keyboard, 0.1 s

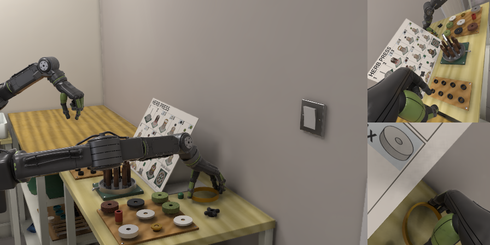R 77 600 1410, 2 100 0, 86 -2 51, 96, tips 15 -14 122, 21 99 126, 4 96 125, -12 93 122, -28 95 107. L -438 399 1688, 0 100 0, -95 0 32, 12, tips 15 -28 124, 15 -66 126, 7 -43 74, -10 -40 66, -21 -39 60. Base. Camera 614, 0 24 97, 100 0 0

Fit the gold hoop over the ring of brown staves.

R> d1 r1 x15 L> x1
